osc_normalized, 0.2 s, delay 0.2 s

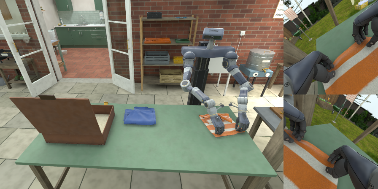R 721 -45 825, 1 16 -99, 95 32 6, 17, tips 15 30 125, 21 62 125, 4 63 125, -12 62 121, -28 63 109. L 689 115 824, 6 -14 -99, -100 -1 -5, 10, tips 15 -35 124, 21 -60 125, 4 -61 125, -13 -60 121, -28 -62 110. Base. Camera 1671 -611 1744, -85 -5 -52, -5 100 -2

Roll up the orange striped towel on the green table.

[-0.009, -0.003, 0.001, 0.000, 0.000, 0.000, 0.43, 0.001, -0.015, -0.002, 0.000, 0.015, -0.005, 0.000, 0.022, 0.001, 0.000, 0.008, 0.000, 0.000, 0.012, 0.000, -0.010, -0.003, -0.004, 0.000, 0.000, 0.000, 0.45, 0.004, 0.015, -0.003, 0.001, -0.010, -0.002, -0.005, -0.015, 0.000, 0.000, -0.020, -0.002, -0.006, -0.024, 0.000, 0.000, 0.000, 0.000]
